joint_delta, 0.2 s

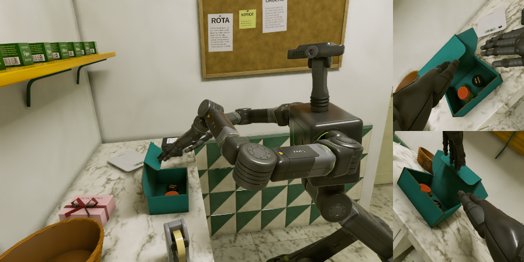R joints 76 49 -69 117 43 -52 45, 539 -96 91, 35 21 -91, 79 47 40, 30, tips 55 104 74, 27 144 97, 4 153 102, -18 144 98, -39 121 88. L joints 104 30 -79 100 68 -89 64, 531 72 168, -3 0 -100, -100 8 2, 31, tips 56 -104 74, 27 -143 97, 4 -156 99, -18 -144 98, -40 -121 88. Torso joints 243. Base. Camera 420 964 608, 7 -94 -34, -100 -5 -7

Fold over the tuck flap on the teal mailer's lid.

R535522491437633544373499t501500500i500500500m500500500r500500500l499502497 L485539505550503515486497t500500500i501500500m501507508r500499499l499498497 B500500500
